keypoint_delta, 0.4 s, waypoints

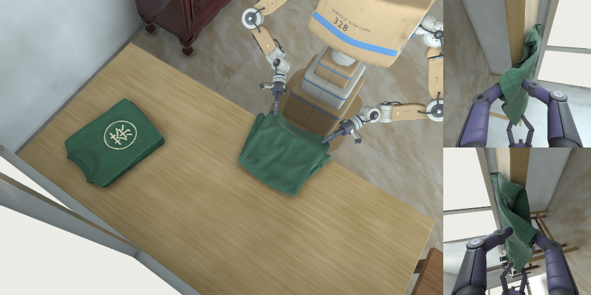R 252 1337 739, -13 22 -97, 13 97 20, 10, tips 0 -15 144, 0 12 144. L 453 1338 601, -85 22 -47, -14 -97 -20, 8, tips 0 15 144, 0 -10 144. Base. Camera 2117, 1 92 39, 100 -1 0

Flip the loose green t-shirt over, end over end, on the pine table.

R502498502501510502499490498t500511497i500484495 L502500502501508502499492498t500488496i500518493 B500500500
